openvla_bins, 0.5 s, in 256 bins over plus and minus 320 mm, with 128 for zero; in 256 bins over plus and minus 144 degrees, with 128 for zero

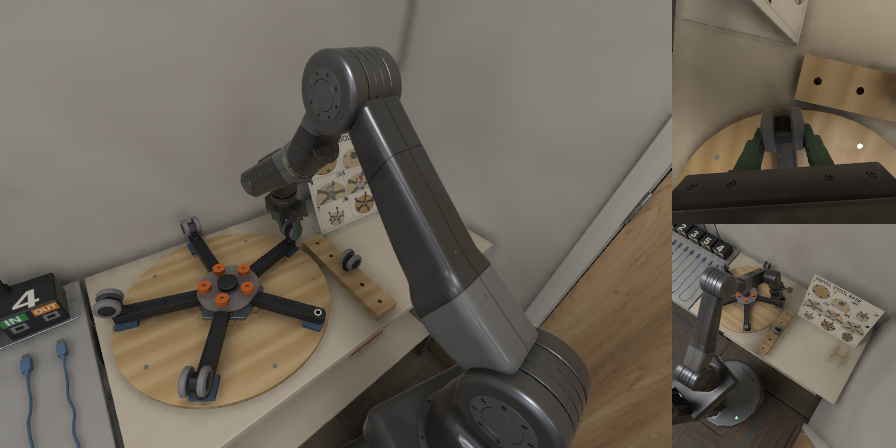R -134 20 892, 0 70 71, 83 40 -39, 44. Base. Camera 641, 9 -79 -61

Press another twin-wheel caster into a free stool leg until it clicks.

128 123 124 128 128 128 57 128 128 128
